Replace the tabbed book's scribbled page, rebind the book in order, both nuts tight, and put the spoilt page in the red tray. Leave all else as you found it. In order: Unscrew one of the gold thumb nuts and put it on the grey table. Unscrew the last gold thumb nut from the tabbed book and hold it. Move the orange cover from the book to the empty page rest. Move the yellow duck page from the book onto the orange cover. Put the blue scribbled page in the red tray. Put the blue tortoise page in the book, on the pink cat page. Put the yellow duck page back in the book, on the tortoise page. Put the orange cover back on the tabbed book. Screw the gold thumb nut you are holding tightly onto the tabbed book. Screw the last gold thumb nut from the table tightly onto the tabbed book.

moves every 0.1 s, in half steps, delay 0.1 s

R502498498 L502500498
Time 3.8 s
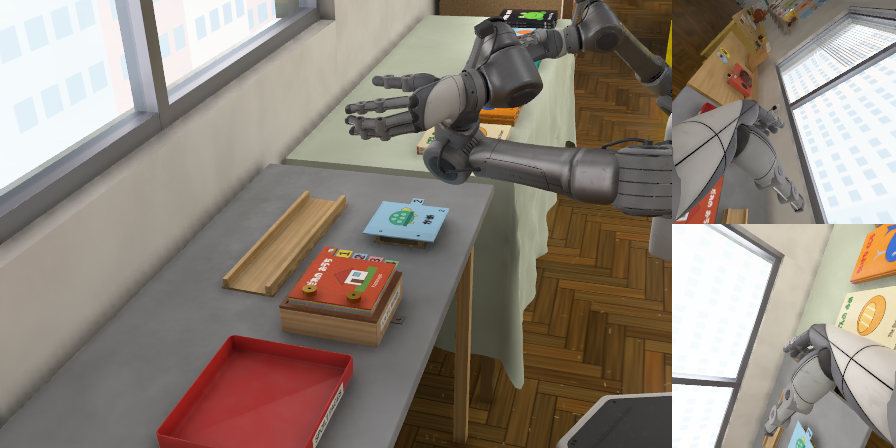C528 R586628696412496453455540580104t509490633i525612635m507613635r489613631e706674719 L504600544407501536536483592104t509510633i525388635m506387635r489387631e549655610

R502494498 L502496498
R500484498e498488500 L500484498e502492502
R500470498e498472500 L500470496e502476502
R502456498e498460500 L502456496e502464502
R502446496e494454502 L502448496e500454502
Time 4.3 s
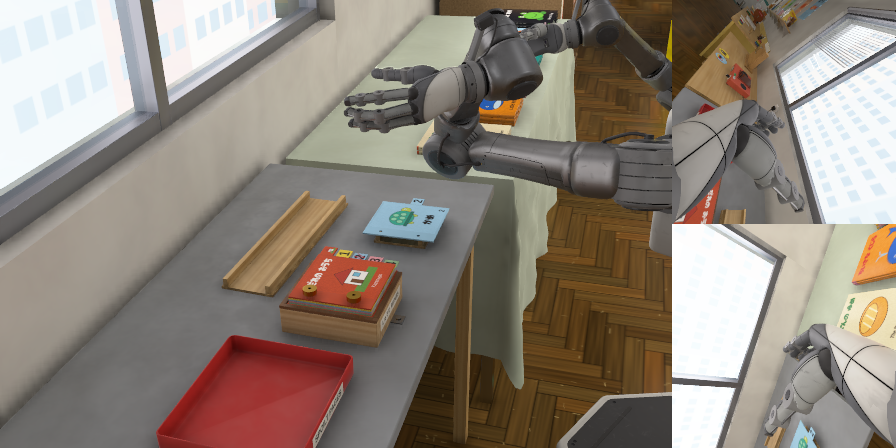C528 R586624697412496453455541580104t509490633i525612635m507613635r489613631e705671719 L504596544407501536536484592104t509510633i525388635m506387635r489387631e549651610

R500452498e494458500 L502452498e502460502
R500454498e496458500 L500456498e502462502
R500458498e498462498 L500460498e502468502
R502454498e498458500 L502456496e502462502
R502458496e498462500 L502458496e502466502
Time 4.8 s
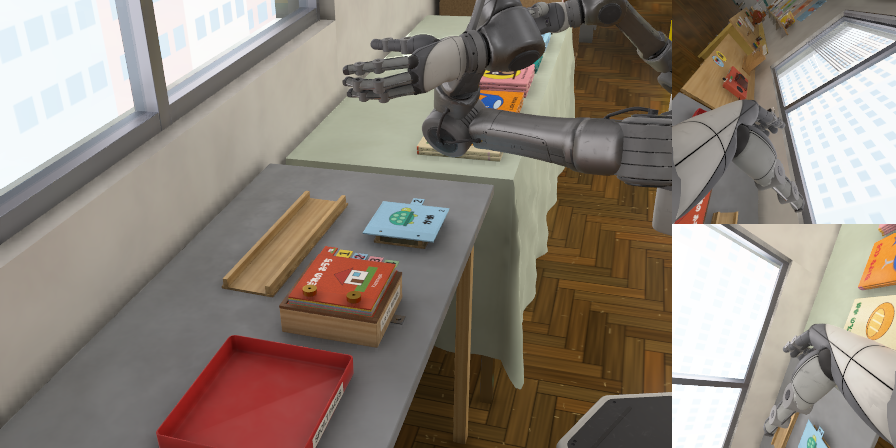C528 R586611697412496453455541580104t509490633i525612635m507613635r489613631e705657720 L504583544407501536536484592104t509510633i525388635m506387635r489387631e549637610

R502460496e498464500 L502460498e502470502
R500462498e498464498 L500462498e504470502
R500458498e498460498 L500460498e504466502
R502454498e498458498 L502456496e504462502
R502452496e498456500 L502454496e502462502
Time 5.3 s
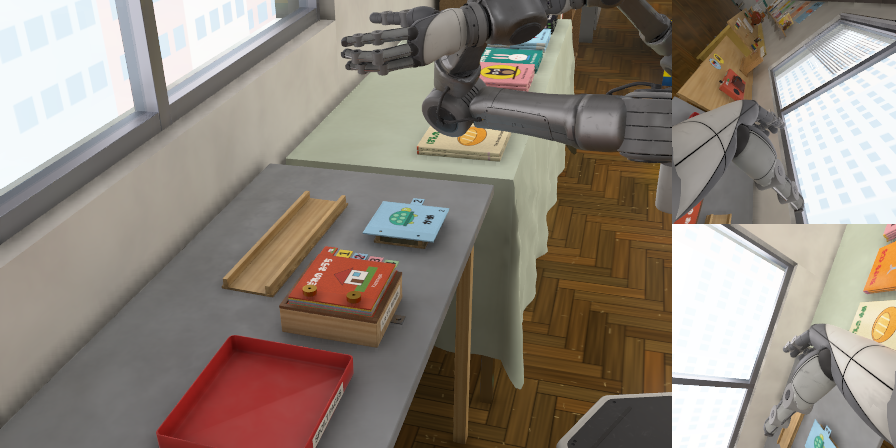C528 R586601697412496453455541580104t509490633i525612635m507613635r489613631e705647720 L504573544407501536536484592104t509510633i525388635m506387635r489387631e549627610

R502458498e498460500 L502458496e504466502
R500470498e502470498 L502470498e506478502
R500484498e502484496 L502484498
hold
hold
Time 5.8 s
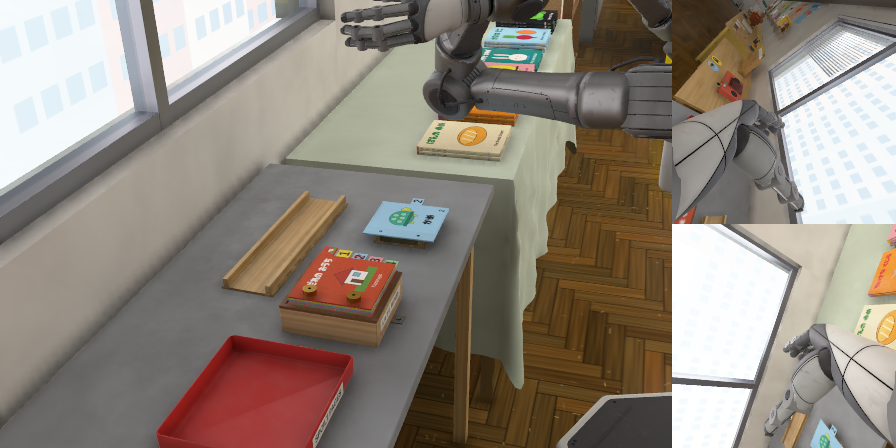C528 R586595696412496453455540580104t509490633i525612635m507613635r489613631e706640719 L504566544407501536536484592104t509510633i525388635m506387635r489387631e549621610

hold
hold
hold
B500504502
B500512508
B501523514
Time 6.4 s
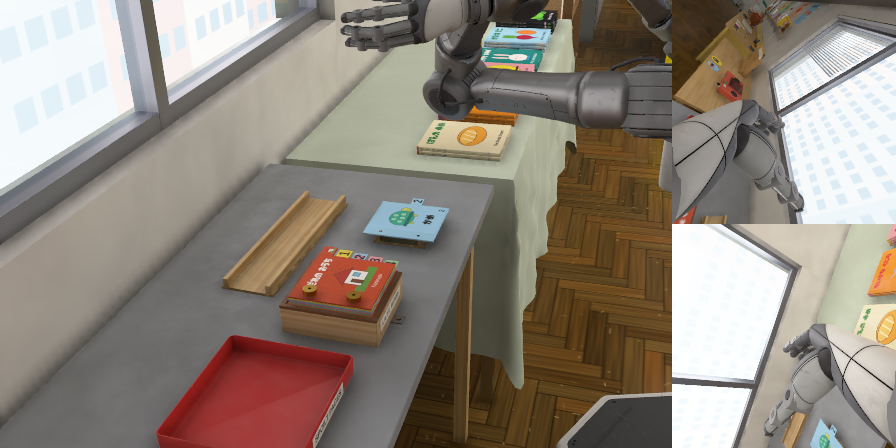C528 R585595696412496453455541580104t509490633i525612635m507613635r489613631e705640719 L505566543407501536535484592104t509510633i525388635m506387635r489387631e549621610

B501533521
B501543527
B501552533
B501559537
B500564540
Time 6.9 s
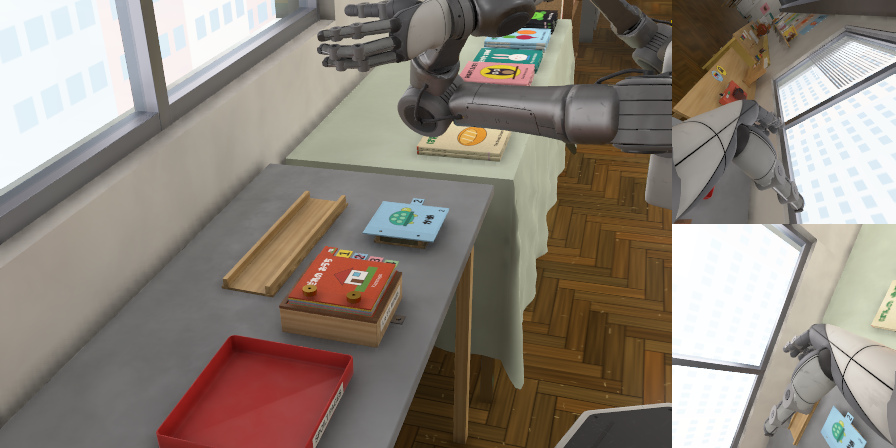C528 R563595676416496446449541576104t509490633i525612635m507613635r489613631e680640708 L494566517404501528528484595104t509510633i525388635m506387635r489387631e533621587

B500569543
B500572545
L500500494 B500572546
B500572546
B500570544
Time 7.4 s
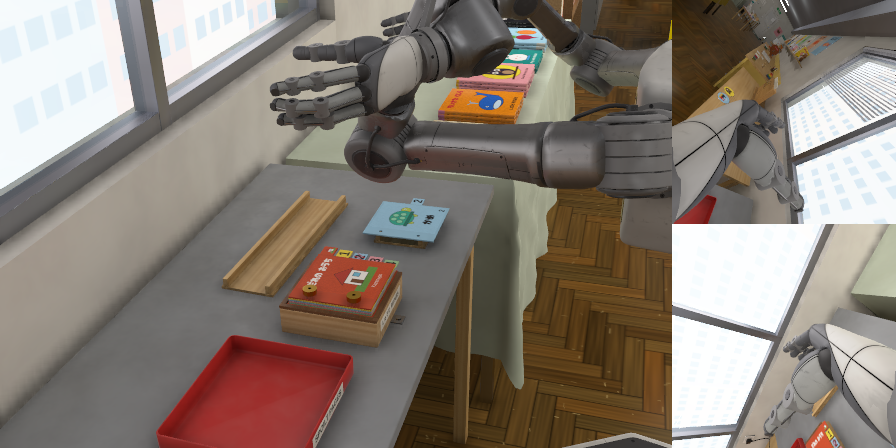C528 R524595631425496433438541567104t509490633i525612635m507613635r489613631e636640682 L481567464401501513513484598104t509510633i525388635m506387635r489387631e508620539

B500566541
B500560538
B501553534
B501545529
B501536523
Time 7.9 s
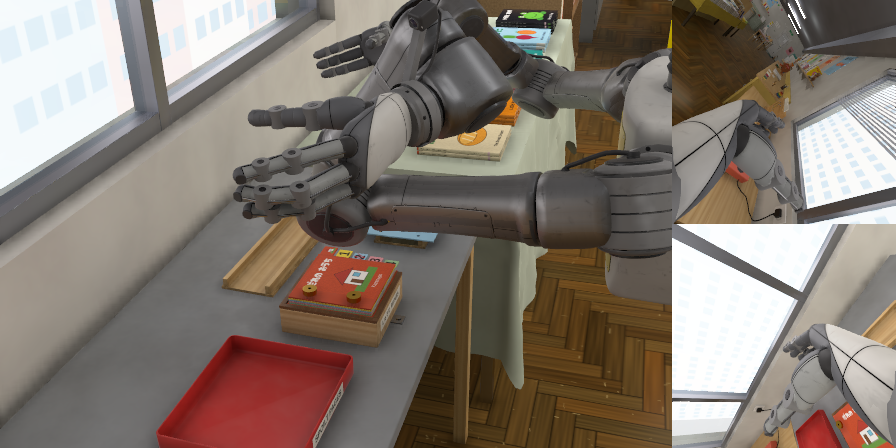C528 R495594584436496424429540558104t509490633i525612635m507613635r489613631e598640651 L476567412400501499499483599104t509510633i525388635m506387635r489387631e493620492

B500525516
B500515510
hold
hold
hold
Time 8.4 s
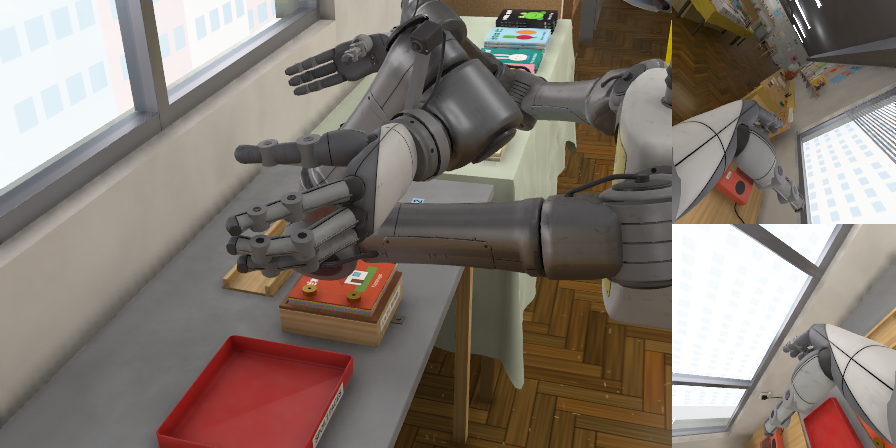C528 R486594567440496420426540554104t509490633i525612635m507613635r489613631e586640638 L476567394400501494494483598104t509510633i525388635m506387635r489387631e489620474

hold
hold
hold
hold
hold
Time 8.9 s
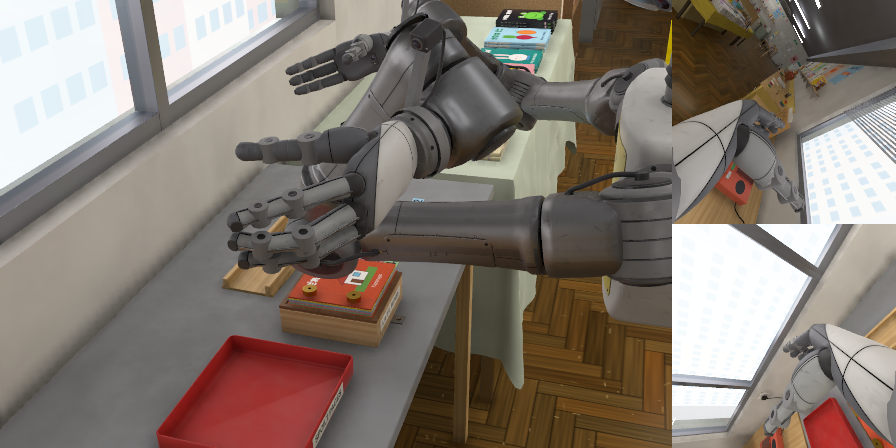C528 R486595567440496420426541554104t509490633i525612635m507613635r489613631e586640638 L476566395400501494494483598104t509510633i525388635m506387635r489387631e489621474

hold
hold
Lr499517501
Lr499546491
Li501500500r500566460
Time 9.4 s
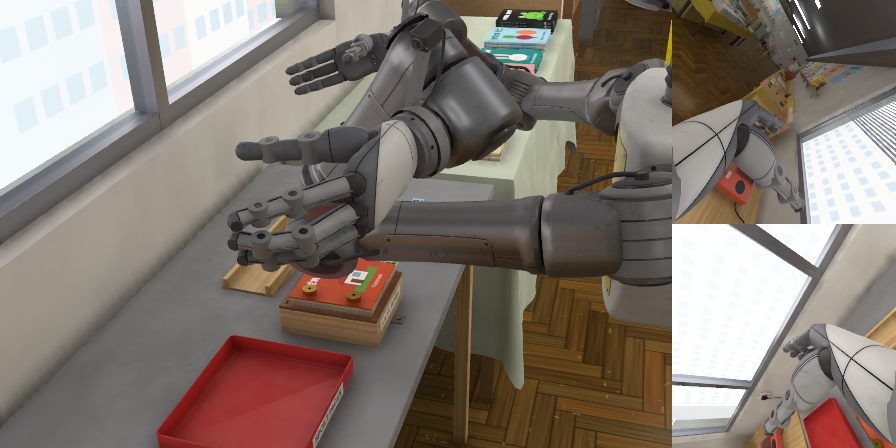C528 R486595568440496420426541554104t509490633i525612635m507613635r489613631e586640638 L476566395400501494494484598104t509510633i525388635m506387635r488397632e489621474

Lr501550443
Lr502522452
hold
hold
hold
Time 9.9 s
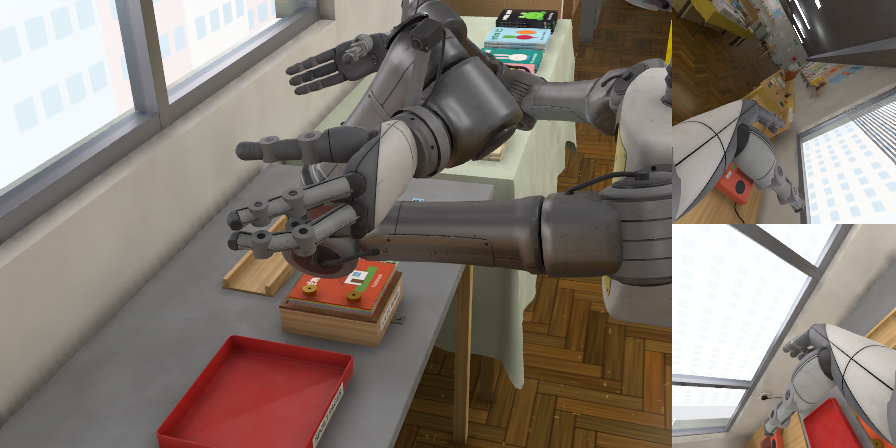C528 R486595568440496420426541554104t509490633i525612635m507613635r489613631e586640638 L476566395400501494494484598104t509510633i526388635m506387635r489457573e489621474

Ri499500500m500496500 Lr500499499
Ri497500500m499475496r499483501
Ri494500500m499446477r499454491
Ri493500499m500443458r500434460
Rm501465454r501450443
Rm501487471r502479452
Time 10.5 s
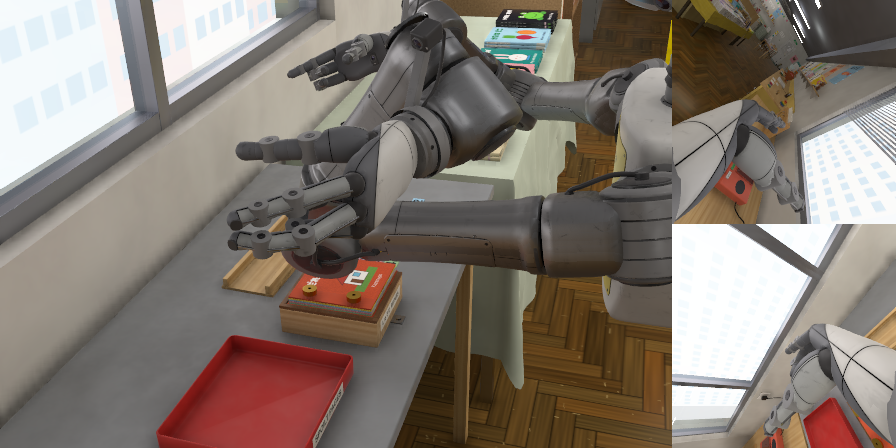C528 R486595568440496420426541554076t509490633i518612634m505553604r488552608e586640638 L476566395400501494494484598104t509510633i526388635m506387635r489456571e489621474

hold
Rm500498494r501500493
Rr500500498
R502506500500500498500t501505501i500491502
R504520504498500492500t501509501i499488502
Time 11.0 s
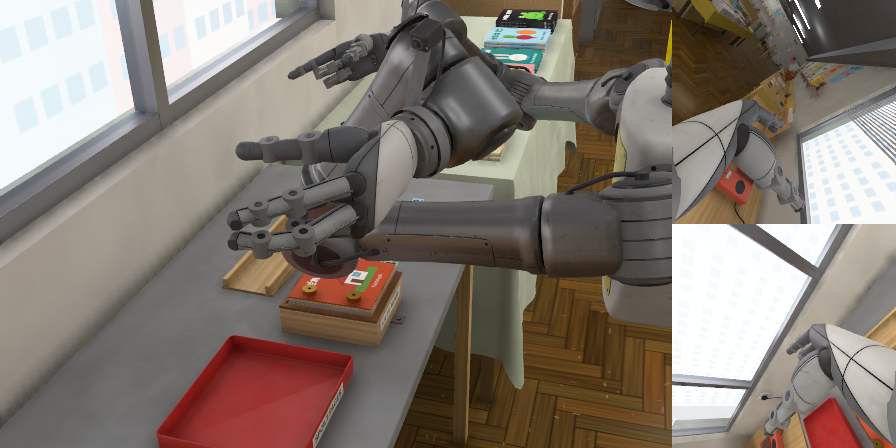C528 R486595568440496420426541554073t509490633i517612634m506547581r489543571e586640638 L476566395400501494494484598104t509510633i526388635m506387635r489456571e489621474

R504542510496498482500t502511500i500486501
R504566516494498470500t502510500i500488500
R504590522492496460500t502509500i500490500
R504604526492496454500t502510500i500490500
R504612528492496452500t502511500i500490500
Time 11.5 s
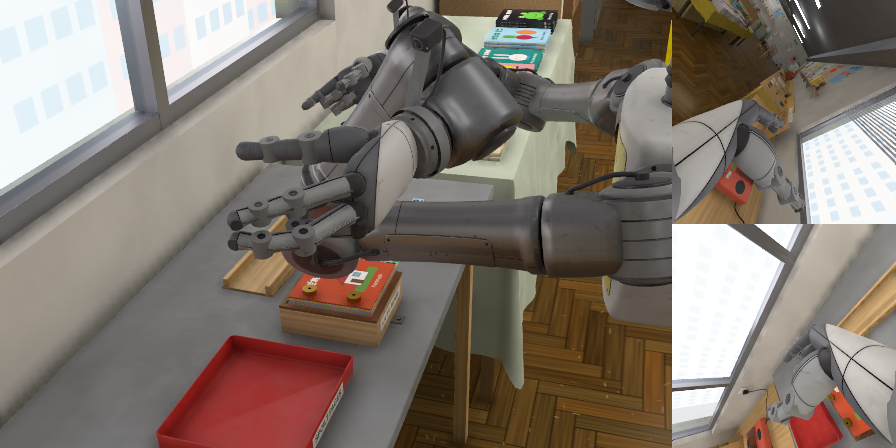C528 R487611572442506419437560550048t511506634i516592636m506547581r489544571e590641640 L476566395400501494494484598104t509510633i526388635m506387635r489456571e489621474

R504612528492496452500t502511500i500489500
R504612528492496452500t502510500i500489500e506522494
R504612528492496452500t502509500i500489500
R504612528492496452500t501508500i500489500
R504614528492496452500t501507500i499494499
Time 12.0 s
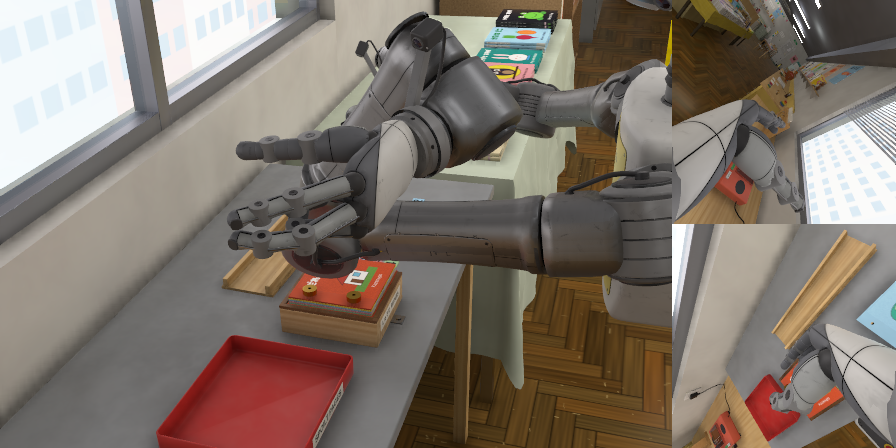C528 R488642579450522416467585542024t514521634i517575636m507547580r489544571e594646639 L476566395400501494494484598104t509510633i526388635m506387635r489456571e489620474

R504614528492496452500t501508500i499496499
R502612526492496452500t500502500i500494499
R500608520490496458500t501513497i503483496m500500497r500500498
R500602512488498466500t500501500i500500501m500501500r500499500
R498590500484498478500t500502501i499505501r500500501
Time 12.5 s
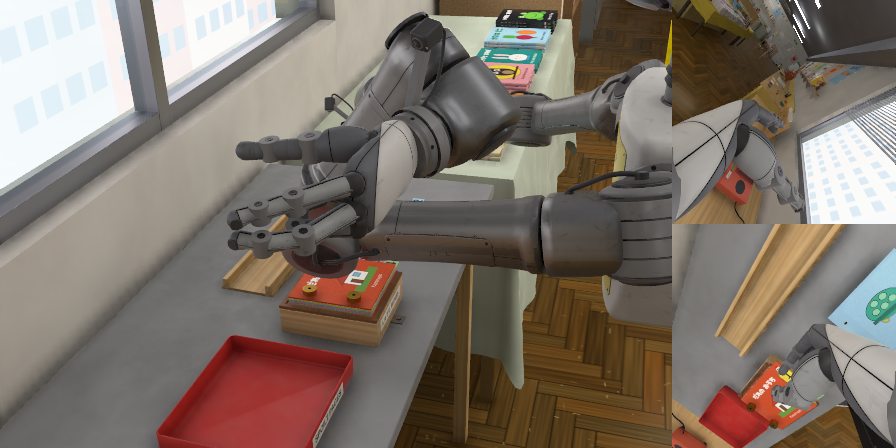C528 R489673586466530411504595531003t516534633i518560633m507547579r489543570e589652635 L476566395400501494494484598104t509510633i526388635m506387635r489456571e489620474

R496574488482498490500r500500501e490552468
R494554482484500500500
R496536484488502504500t500501500m500499500
R498518490494502504500
hold
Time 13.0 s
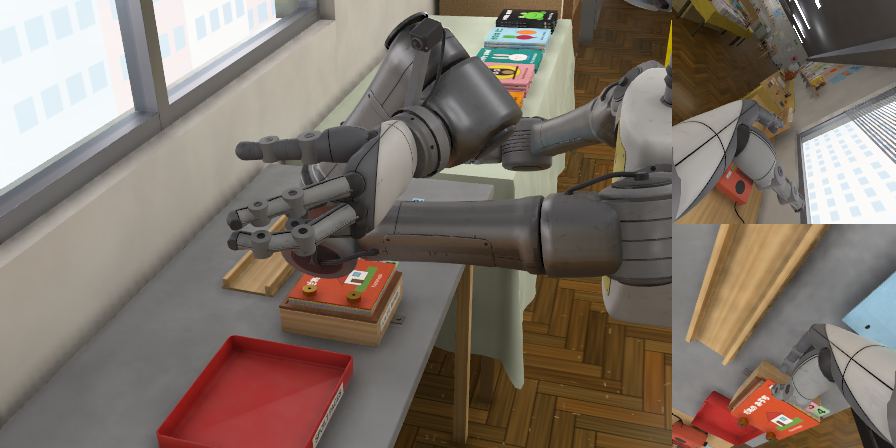C528 R487687583467519408506598518010t515532634i516569635m507547581r489543571e589662629 L476566395400501494494484598104t509510633i526388635m506387635r489456571e489620474

R502500496500500500500
hold
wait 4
R502494498
hold
hold
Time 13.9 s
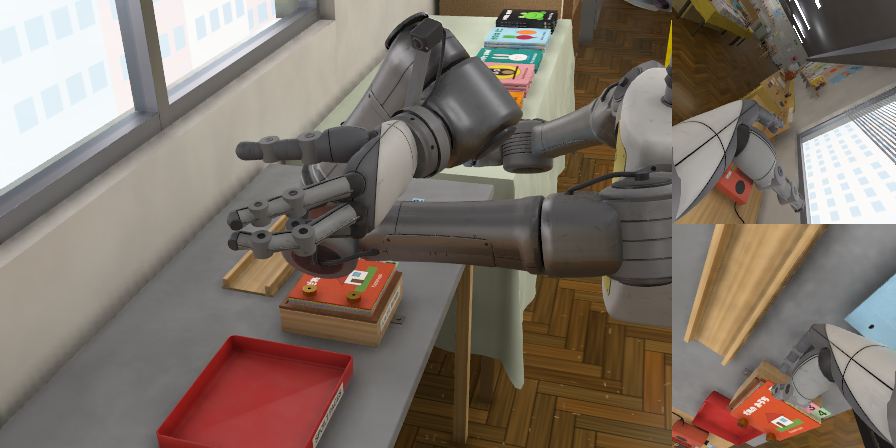C528 R488687583467519408507598518010t515532634i516569635m507547581r489543571e589662629 L476566395400501494494484598104t509510633i526388635m506387635r489456571e489621474

hold
hold
L502496498498498500500
L504490496492496498500
L506482494482494494500
L508472494472490492500
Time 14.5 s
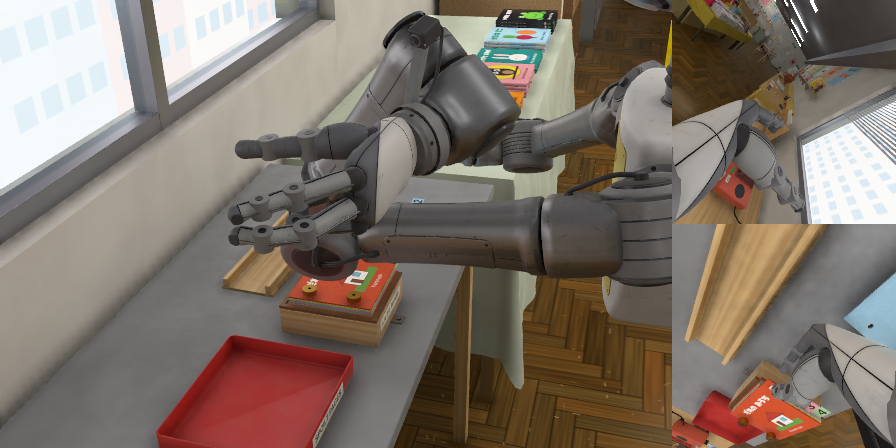C528 R488686583467519408507598518010t515532634i516569635m507547581r489543571e589662629 L476565395400502492492488599104t509510633i526388635m506387635r489456571e489621474

L510462496462484488500
L510452502452480486500
L508442510442476482500e498554448
L506436522432472478500e500562436
L500432538422468472500
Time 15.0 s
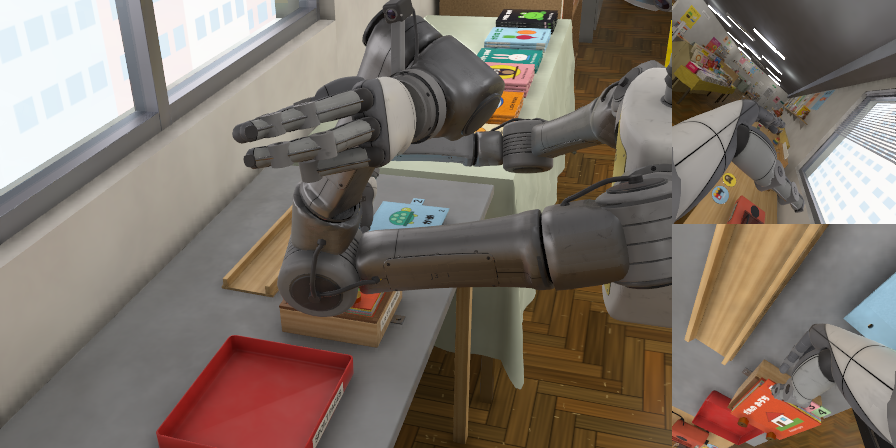C528 R488686583467519408507598518010t515532634i516569635m507547581r489543571e589662629 L478554395404508473477530593104t509510633i526388635m506387635r489456571e487628465

L494432560412464470500
R502498498 L482438586404462467500
L469452612396458465500
L453474640386456463500
L437510668376454461500
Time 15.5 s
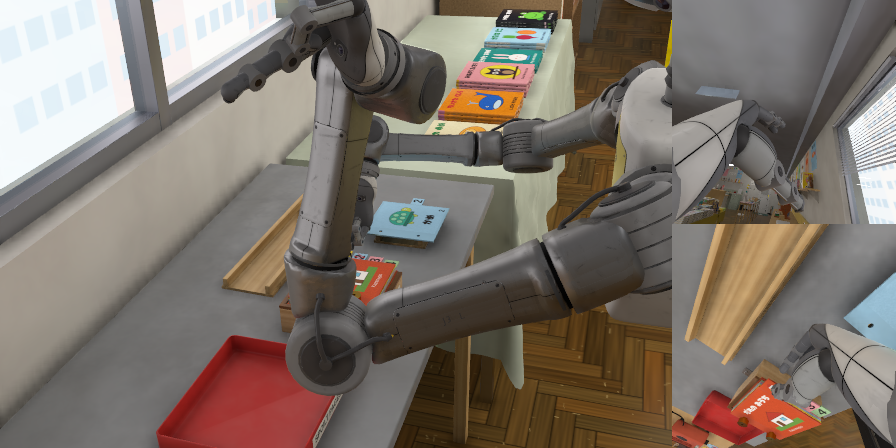C528 R488686583467519408507598518010t515532634i516569635m507547581r489543571e589662629 L475539415422497437474592529104t509510633i526388635m506387635r489456571e489644445

L421554692370454461500e551576374
L409610710362454463500e563570366
L407674717352458467500e573560366
L427720722342466477500e573542374
L469708720344478501500e547508400
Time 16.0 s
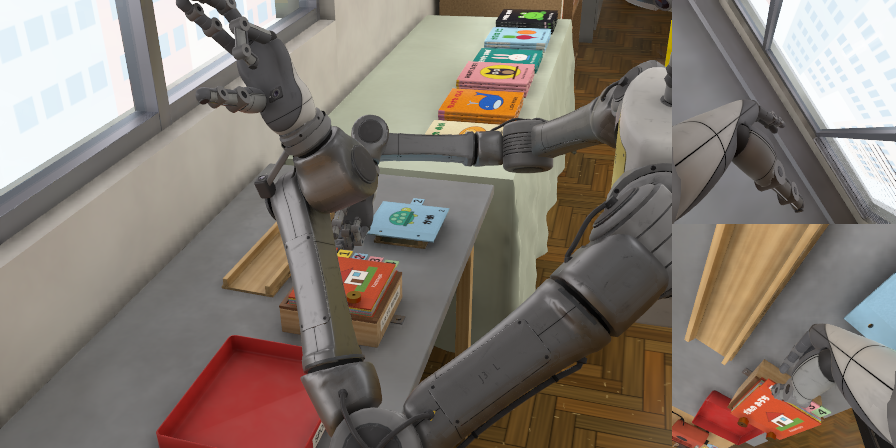C528 R488686583467519408507598518010t515532634i516569635m507547581r489543571e589662629 L455562467441440446514558420104t509510633i526387635m507387635r489456571e502662416

L513650706356494527500e512474438
L539602688370506545500e484452468
L553588672380514553500e468440488
L567600660384518559500e460436504
L589608652388524567500e452432526
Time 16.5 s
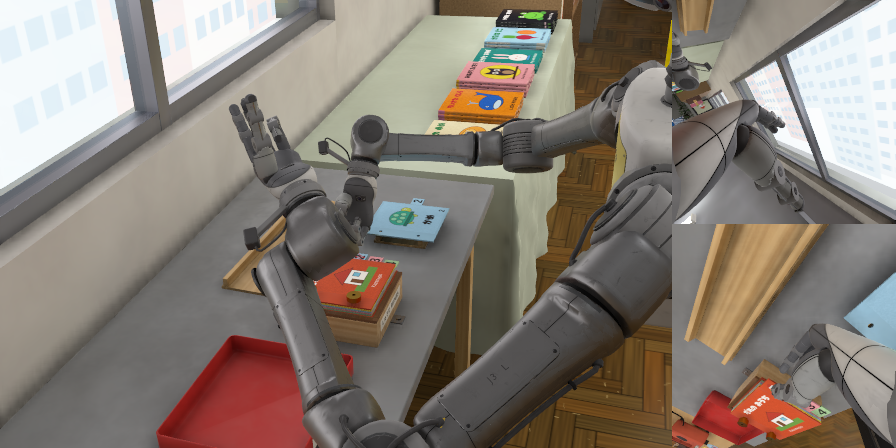C528 R488686583467519408507598518010t515532634i516569635m507547581r489543571e589662629 L462596520470413538520455413104t509510633i526387635m506387635r489456571e505658402

L617610645394530573500e446430546
L637612629398536579500e442428566
L633618603402538585500e442424574
L610622567406538587500e448420576
L578618534412534584500e456416574
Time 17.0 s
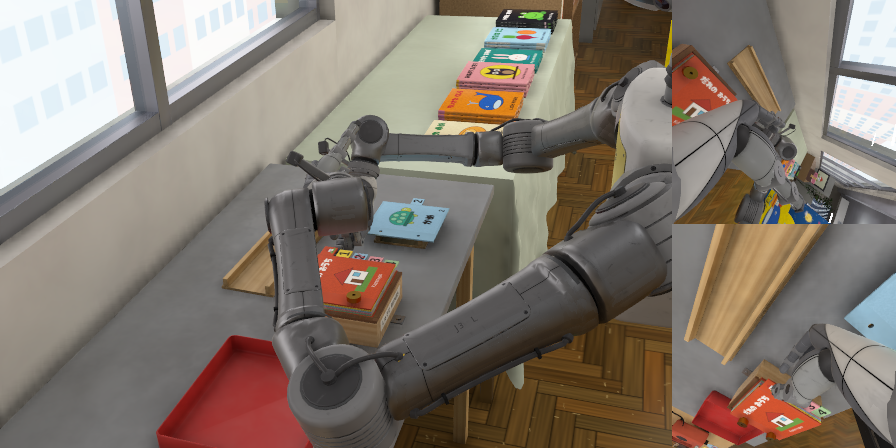C528 R488686583467519408507598518010t515532634i516569635m507547581r489543571e589662629 L493629554531477592551422463104t509510633i526387635m506387635r489456571e493642413

L546608506416528582500e462416568
L518592486422524580500e470420568
L492572472426520576500e476422562
L474550462432514570500e482420558
L464532456438510566500e488426554
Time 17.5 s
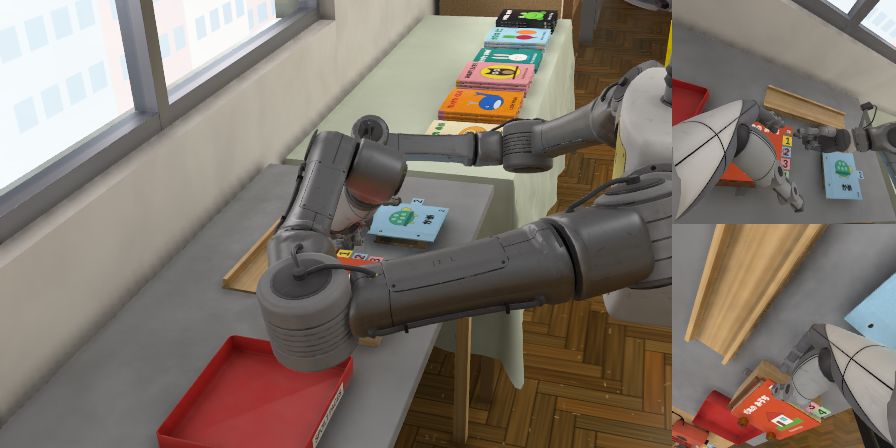C528 R488686583467519408507598518010t515532634i516569635m507547581r489543571e589662629 L498659551532568566593465492104t509510633i526387635m506387635r489456571e484618432

L458512456444506560500e492436550
L456498458450504554500e496444546
L460488462458502548500e500448542
Re494502496 L464482464464500540500e500454534
L470480470470498534500e502462530
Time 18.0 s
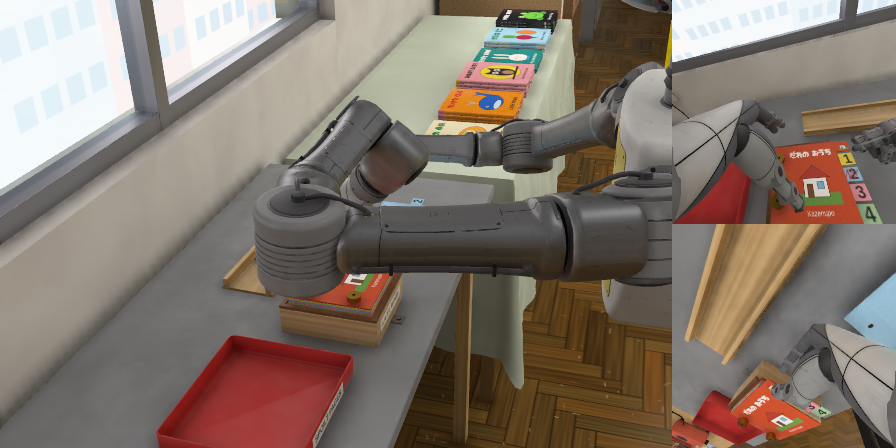C528 R488687583467519408507598518010t515532634i516569635m507547581r489543571e589662629 L487661540497594533600505494104t509510633i526387635m506387635r489456571e483606441

L476478476478498528500e502468524
L486486482484498520500e502482518
L490488488490498512500e500492508
hold
L500496496
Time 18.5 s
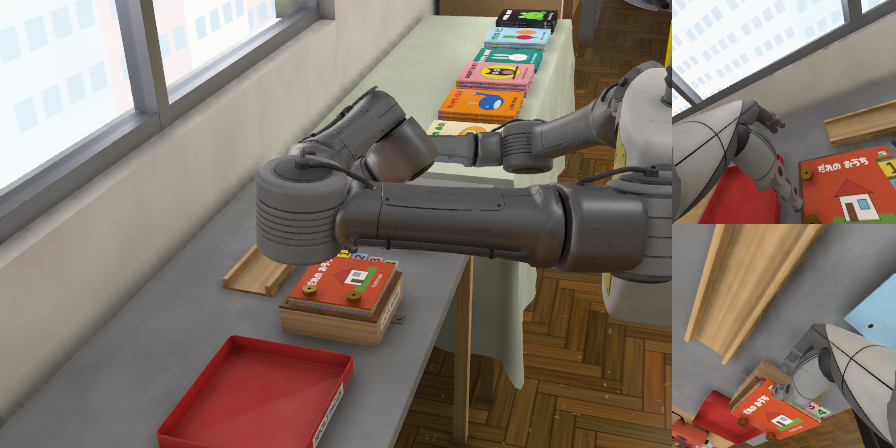C528 R488686583467519408507598518010t515532634i516569635m507547581r489543571e589662629 L481657535479596518597522494104t509510633i526387635m506387635r489456571e483599445

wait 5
L502498496
hold
L502498496
hold
hold
L502500498498504500500t501496501i500503501m500502500
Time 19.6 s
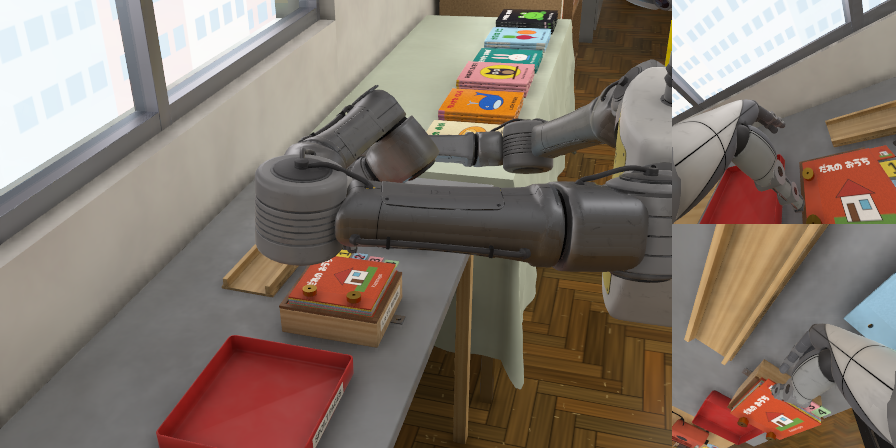C528 R488686583467519408507598518010t515532634i516569635m507547581r489543571e589662629 L481657535479596518597522494104t509510633i526387635m506387635r489456571e483598445

L500504498498508500500t501493501i500506501m500506500
L498508498496516498500t502490500i500509500m500509500
L496512498494522496500t502490500i500510500m500510500
L496514498492526496500t502490500i500509499m500511500
L494514500492528496500t502490500i500510500m500511500
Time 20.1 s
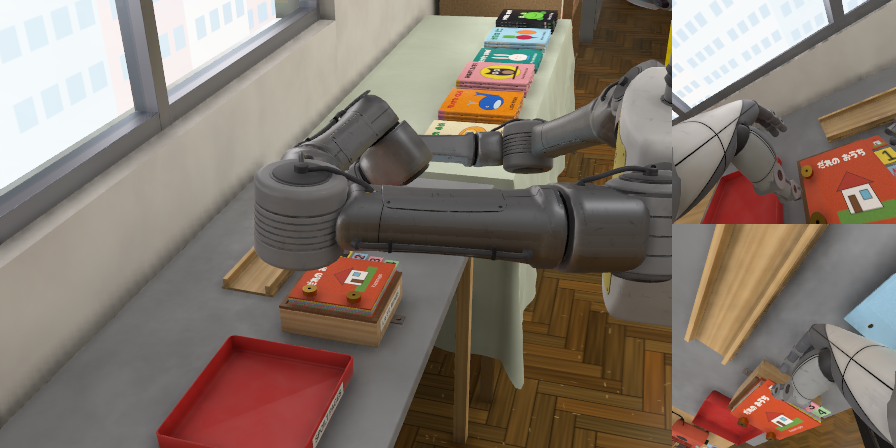C528 R488686583467519408507598518010t515532634i516569635m507547581r489543571e589662629 L480660535483597515596520478081t511497634i526400636m506399635r489456571e483598441

L494514502492530496500t502490500i500510500m500511500
L494516500494530496500t502489500i500511500m500511500
L496516500494530496500t502490500i500511500m500511500
L494516500492530496500t502490500i500511500m500511500
L494516500492530496500t501491500i500511500m500511500
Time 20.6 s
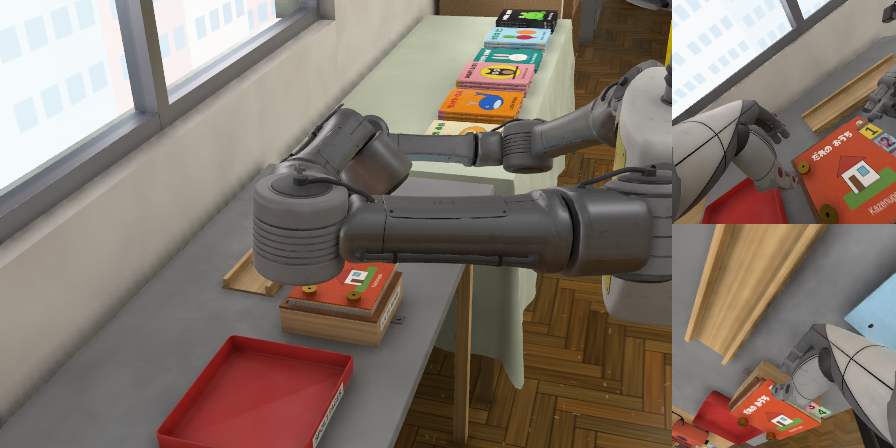C528 R488686583467519408507598518010t515532634i516569635m507547581r489543571e589662629 L479664536490599511587514453048t513481634i526417636m506417635r489456571e484599435

L496516500492530496500t501493500i500505500m500505500
L494516500492530496500t500498500i500504500m500504500
L494516500492530496500t500498500
L494516502492528496500t500494499i499505499m500505499r500500499
L496516502492528496500t500501500i500501500m500501500r500501500
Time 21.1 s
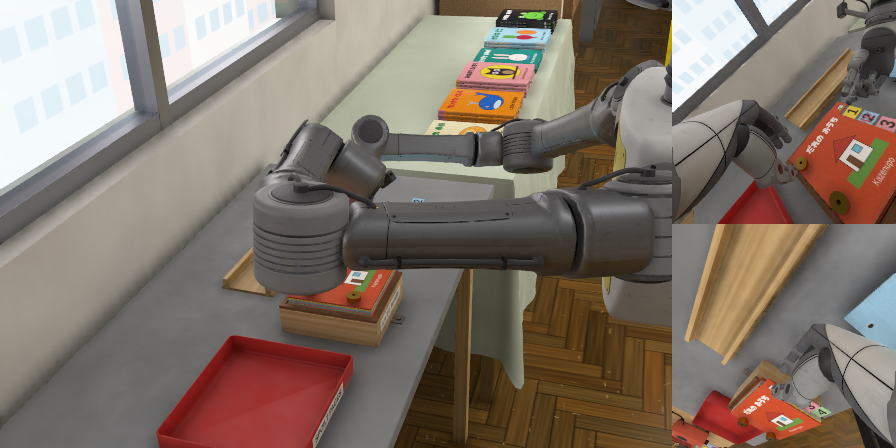C528 R488686583467519408507598518010t515532634i516569635m507547581r489543571e589662629 L477669536496600506573507432034t514475634i526425636m506424635r489456571e484599432

L496516502494528496500t500498500i500501500m500501500
L496514500494526496500t500501501i500498501m500499501r500500501
L498510500496518496500i500499500
L500506500498512498500t500501500
hold
